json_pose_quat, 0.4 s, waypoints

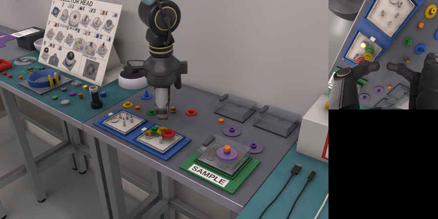R 444 -418 862, 5 1 -100, 98 18 5, 15, tips 0 -21 158, 30 117 164, 0 18 160, -30 124 158. Camera -315 -661 1348, 81 26 -52, 28 -96 -5
{"arm": {"position": [0.444, -0.418, 0.862], "rotation": [0.016, 0.638, 0.769, 0.019], "gripper": 0.015, "thumb": [0.000, -0.021, 0.158], "index": [0.030, 0.117, 0.164], "middle": [0.000, 0.018, 0.160], "ring": [-0.030, 0.124, 0.158]}}

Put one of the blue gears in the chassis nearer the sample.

{"arm": {"position": [0.570, -0.365, 0.849], "rotation": [0.016, 0.638, 0.770, 0.019], "gripper": 0.016, "index": [0.030, 0.124, 0.158], "ring": [-0.030, 0.124, 0.157]}}
